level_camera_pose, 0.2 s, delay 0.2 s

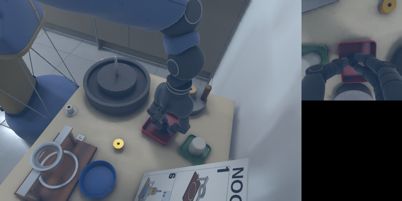R 92 531 305, -1 100 0, -77 0 63, 11, tips 0 -18 176, 15 16 178, -15 16 178. Camera 577, 6 80 60, 100 -8 0
R523633326499600500423500563011t500500500i500500500m500500500

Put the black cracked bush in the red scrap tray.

R523636326499600500422499563000t500504499i500497500m500496499
